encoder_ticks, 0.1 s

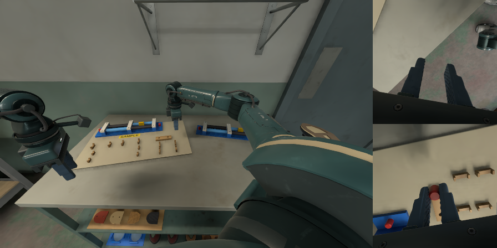R joints 84 49 -82 69 -95 91 137, 557 -371 890, 0 1 -100, -88 47 0, 15. L joints 119 15 -120 86 -59 73 139, 486 58 970, 0 1 -100, -99 16 0, 30. Torso joints 341. Base. Head -40 34. Camera 97 -57 1287, 63 -53 -56, -65 -76 0
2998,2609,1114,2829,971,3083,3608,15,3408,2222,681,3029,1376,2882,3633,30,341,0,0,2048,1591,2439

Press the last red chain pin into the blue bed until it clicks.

3008,2713,1092,2898,997,3077,3605,0,3408,2222,681,3029,1376,2882,3634,30,341,0,0,2048,1592,2439
